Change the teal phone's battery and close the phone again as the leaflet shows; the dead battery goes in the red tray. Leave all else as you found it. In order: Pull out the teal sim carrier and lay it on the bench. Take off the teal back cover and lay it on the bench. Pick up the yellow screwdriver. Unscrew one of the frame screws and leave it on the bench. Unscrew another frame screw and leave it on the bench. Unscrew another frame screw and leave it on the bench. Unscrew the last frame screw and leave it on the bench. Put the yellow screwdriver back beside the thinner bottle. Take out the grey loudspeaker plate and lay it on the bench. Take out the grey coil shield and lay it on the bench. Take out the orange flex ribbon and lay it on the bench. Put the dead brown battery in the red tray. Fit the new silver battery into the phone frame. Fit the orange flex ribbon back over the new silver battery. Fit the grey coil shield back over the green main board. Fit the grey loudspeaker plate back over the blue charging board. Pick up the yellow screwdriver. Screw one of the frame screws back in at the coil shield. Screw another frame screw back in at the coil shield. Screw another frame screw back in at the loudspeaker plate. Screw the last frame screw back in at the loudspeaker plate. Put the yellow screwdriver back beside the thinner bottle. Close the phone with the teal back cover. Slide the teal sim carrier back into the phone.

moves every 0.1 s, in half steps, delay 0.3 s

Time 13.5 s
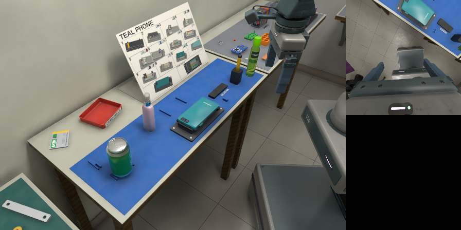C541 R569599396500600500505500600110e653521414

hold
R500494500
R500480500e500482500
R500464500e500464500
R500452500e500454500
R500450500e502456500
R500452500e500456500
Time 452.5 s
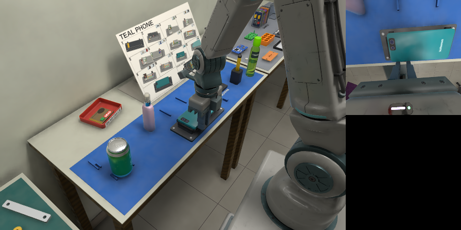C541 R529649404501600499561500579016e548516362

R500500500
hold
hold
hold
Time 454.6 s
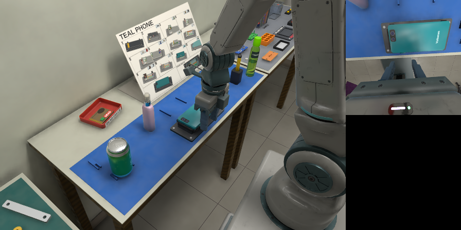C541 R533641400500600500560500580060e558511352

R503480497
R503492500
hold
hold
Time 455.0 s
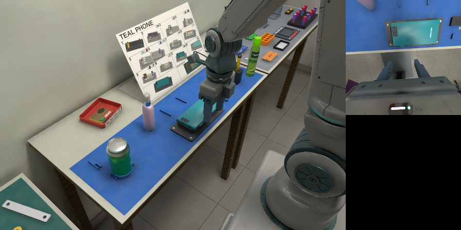C541 R535632399500600500560500580060e564509347

hold
hold
hold
hold
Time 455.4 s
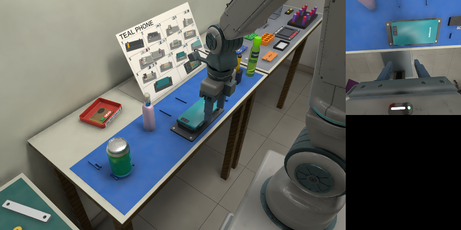C541 R535632399500600500560500580060e565509347

hold
hold
hold
hold
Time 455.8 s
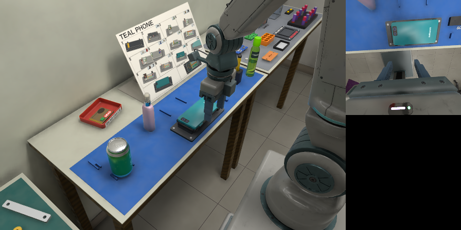C541 R535632399500600500560500580060e565509347

hold
hold
hold
hold
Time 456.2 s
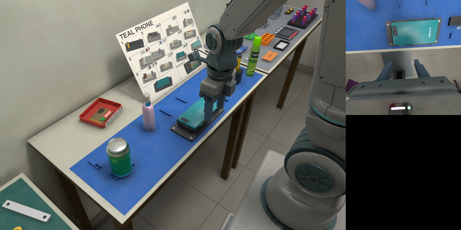C541 R535632399500600500560500580060e565509347

done
